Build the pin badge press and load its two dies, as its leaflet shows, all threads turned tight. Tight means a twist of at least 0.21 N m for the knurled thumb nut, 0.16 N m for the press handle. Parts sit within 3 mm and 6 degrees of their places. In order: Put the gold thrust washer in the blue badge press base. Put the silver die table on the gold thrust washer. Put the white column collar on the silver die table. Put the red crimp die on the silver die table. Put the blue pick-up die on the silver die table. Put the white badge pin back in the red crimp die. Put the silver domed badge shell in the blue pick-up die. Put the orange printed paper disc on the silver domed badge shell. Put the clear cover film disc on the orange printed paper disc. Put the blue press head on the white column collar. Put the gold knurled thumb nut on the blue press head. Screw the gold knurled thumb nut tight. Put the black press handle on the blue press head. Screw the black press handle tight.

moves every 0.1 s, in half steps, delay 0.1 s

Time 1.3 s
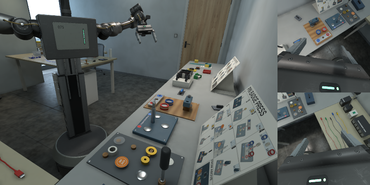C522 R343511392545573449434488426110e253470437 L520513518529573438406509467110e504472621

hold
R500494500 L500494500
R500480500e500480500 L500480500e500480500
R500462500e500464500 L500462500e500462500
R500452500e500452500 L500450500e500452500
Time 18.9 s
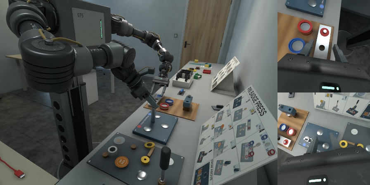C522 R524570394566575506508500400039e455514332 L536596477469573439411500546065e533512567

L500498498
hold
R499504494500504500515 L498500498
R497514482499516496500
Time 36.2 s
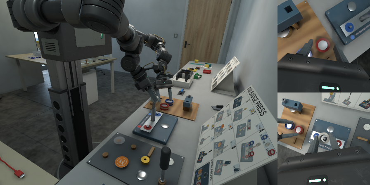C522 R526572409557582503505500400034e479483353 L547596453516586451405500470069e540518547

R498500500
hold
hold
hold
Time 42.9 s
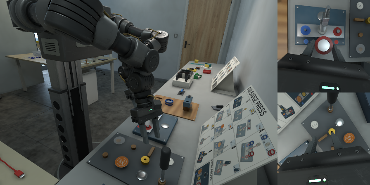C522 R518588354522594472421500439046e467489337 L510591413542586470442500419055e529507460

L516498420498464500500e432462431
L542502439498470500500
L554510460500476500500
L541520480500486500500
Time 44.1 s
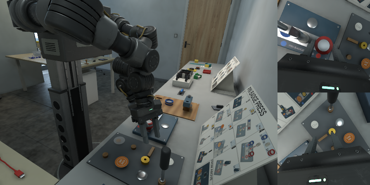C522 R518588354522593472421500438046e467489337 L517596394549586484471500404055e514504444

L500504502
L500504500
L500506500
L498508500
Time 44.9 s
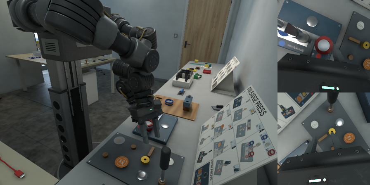C522 R518588354522593472421500438046e467489337 L517599394549586485471500404055e513505444

L502504500
L502510502500500500514
hold
hold
L502502500
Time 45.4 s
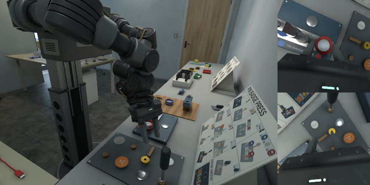C522 R518588354522593472421500438046e467489337 L517600394549586485471500404062e513506445

hold
hold
hold
L496472503
L489446506
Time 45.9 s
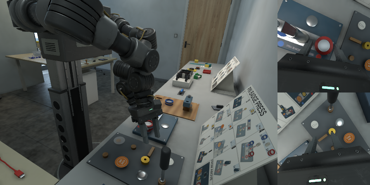C522 R518588354522593472421500438046e467489337 L518600394549586485471500404069e513506445

L461444521500504502500e502452491
L437464544503508504500e495450487
L451480574503512504500e506446497
L485490596503512504500e533460522
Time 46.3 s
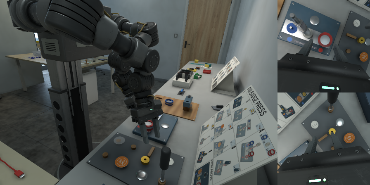C522 R518588354522593472421500438046e467489337 L511591398548586483468499405069e514498443

L522498606503512504500e560474548
L542502604503510506500
L553504600503510504500
L556502593503510504500
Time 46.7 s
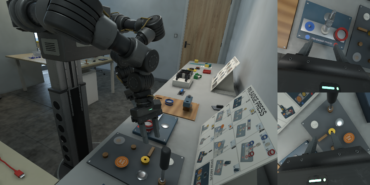C522 R518588354522593472421500438046e467489337 L512589418544587480460500408069e524491452

L561500590503510504500
L567500585503510504500
L572502584503510504500
L578502579503510504500
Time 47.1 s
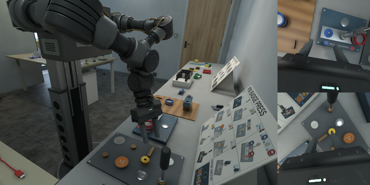C522 R518588354522593472421500438046e467489337 L524589436541589478453500412069e539490472

L579500575501510504500
L579500573501510504500e538510674
L579498573500510502500e520520675
L579500575502510502500
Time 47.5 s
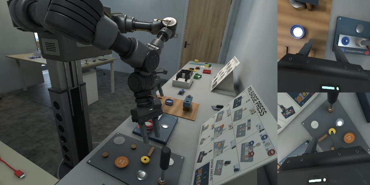C522 R518588354522593472421500438046e467489337 L540590452537590477447500415069e550490504

L579504573502512502500
L571510566501510504500
L549526546500508502500
L527538524
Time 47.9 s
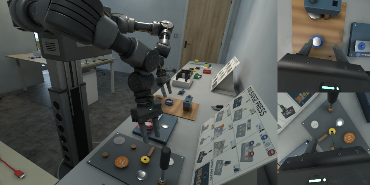C522 R518588354522593472421500438046e467489337 L555591467534591476442500419069e549492533

L507530507
hold
L500500500
hold
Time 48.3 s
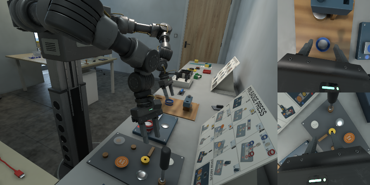C522 R518588354522593472421500438046e467489337 L559596470533591475440500420069e548495538

hold
L500516500
L500530498
L500536498
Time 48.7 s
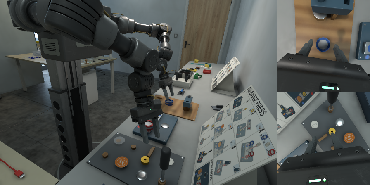C522 R518588354522593472421500438046e467489337 L559597470533591475440500420069e548496538

L500530500
L498528500e501512494
L498524500
L500516500
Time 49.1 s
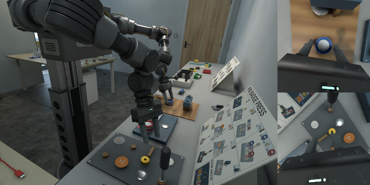C522 R518588354522593472421500438046e467489337 L559604470533591475440500420069e548501536

hold
hold
L498498500500500500478
hold
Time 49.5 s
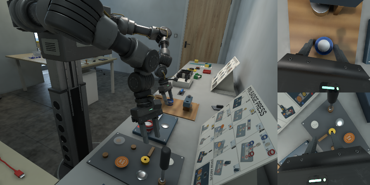C522 R518588354522593472421500438046e467489337 L559606470533591475440500420069e548502536

L500500500
hold
hold
hold
R506502497504514501500 L497478496
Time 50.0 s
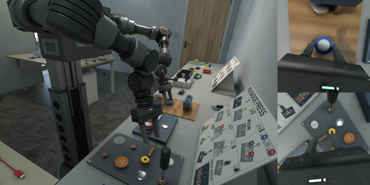C522 R518588354522593472421500438046e467489337 L559606470533591475440500420056e548502536

R509506494507530505500 L494456487500502500500
R511506494509538504500 L480450459500508500500
R511506492509538504500 L461462434500516500500
R513506492509536504500 L450474414500520500500
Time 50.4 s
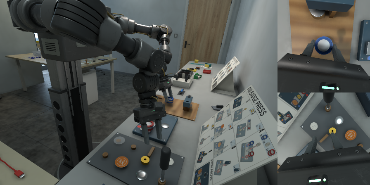C522 R519589353515595473412500452046e469491339 L557599467533591474438500421056e549498534

R513508492509536504500 L446480404500520500500e507490405
R511506492509536502500 L443484403500520500500
R513504494508538501500 L444484405500520500500
R511506496508538501500 L442484405500520500500
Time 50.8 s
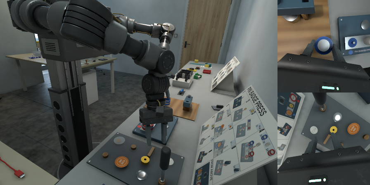C522 R522590352506597476403500477046e472493343 L547595448529591470428500431056e550496516

R511506496510536500500 L444484407500520500500
R513506495510536500500 L450492416500518500500
R515506493510536500500 L459502432500516500500e483502432
R515506495510536498500 L474516460
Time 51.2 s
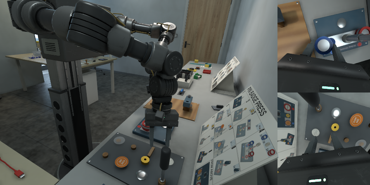C522 R525591350500598482400500503046e474496346 L536592429525591467419500441056e548496498

R513506495508538499500e507506515 L491524483498504500500
R515504495508538499500e511502518 L498520498
R517504495508536497500e509502515 L500508500
R517506495509536494500
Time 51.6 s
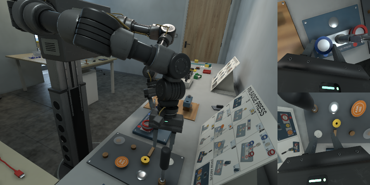C522 R528593349496599489404500529046e476498349 L532596423523591465416500445056e547499492

R515510493509536494500
R515514493509538496500
R515518495508536497500
R514530497505530495500
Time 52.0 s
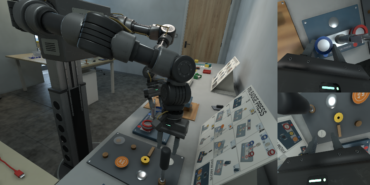C522 R531594348498600497415500553046e477501352 L532597423523591465416500445056e546499492

R510536498503522495500
R506528497502512498500
hold
R500500500500500498500
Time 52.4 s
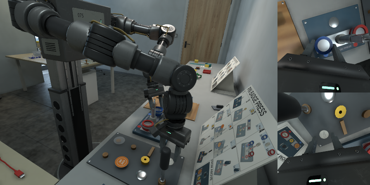C522 R533601348499600500425500567046e478507356 L533597423523591465416500445056e546499492

hold
hold
hold
L498500502
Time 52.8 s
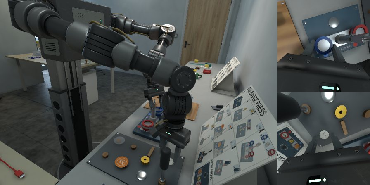C522 R533601347500600500425500567046e478507355 L532597423523591465416500445056e546499492

L498502502
L498504502
L498504500
L498506500
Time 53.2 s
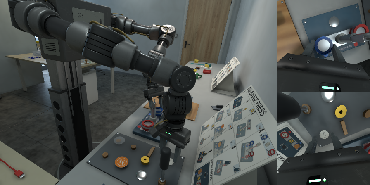C522 R533601348500600500425500567046e478507355 L532597424523591465416500445056e546500492

L500508500
L500506500
hold
R500500500
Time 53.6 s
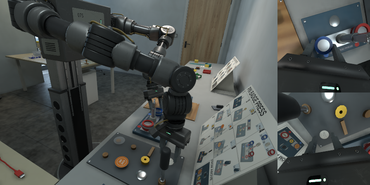C522 R533601347500600500425500567046e478507355 L532599424523591465416500445056e546501492

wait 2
R500518500 L500504500500500500507
R500534500 L502510500502500500513
R498542500
R500534498 L500504500500500500500
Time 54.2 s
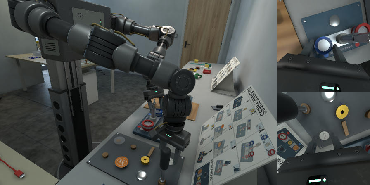C522 R533604347500600500425500567046e478509358 L532600424523591465416500445069e546502492

R500520500
hold
L500498500
R500500500500500500497
